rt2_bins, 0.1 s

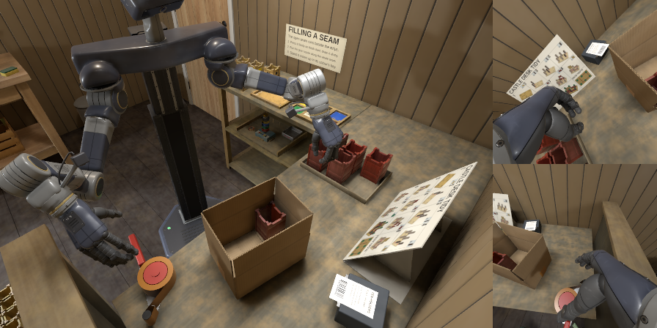R 572 -260 303, -17 49 -86, 99 9 -14, 96, tips 15 -12 123, 21 106 124, 4 107 125, -13 107 122, -29 105 102. L 533 353 265, -16 1 -99, -97 -20 16, 16, tips 15 -31 125, 24 -62 126, 6 -63 126, -10 -40 66, -22 -39 59. Base. Camera 1048 -147 862, -67 31 -67, 44 90 -3

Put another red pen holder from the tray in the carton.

0 128 128 128 128 128 128 0 128 128 128 128 128 128 128 128 128 128 128 128 128 128 128 121 146 125 127 128 130 212 128 128 128 128 128 128 128 128 128 128 128 128 128 128 128 128 128 128
